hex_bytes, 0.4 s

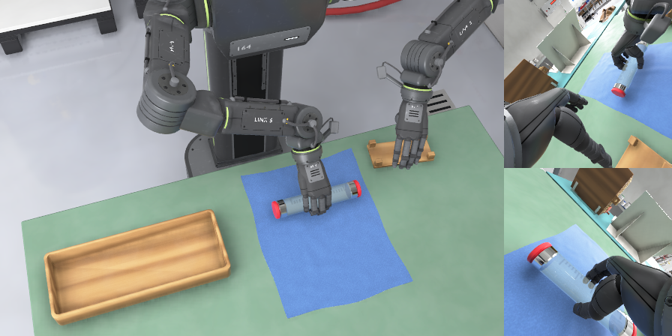R 147 1162 686, 0 100 0, 33 0 -94, 34, tips 12 14 105, 18 61 105, 4 61 105, -11 61 102, -23 59 92. L 323 1081 776, -1 100 0, 15 1 99, 81, tips 13 10 103, 18 -89 104, 3 -90 105, -11 -90 102, -24 -88 86. Base. Camera 1207, 0 83 55, 100 0 0

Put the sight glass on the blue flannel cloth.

8007FD83780A7F17F3C398008008008008008008008008008008008008008008007E081881780480A80E000800800800800800800800800800800800800800800800800800800
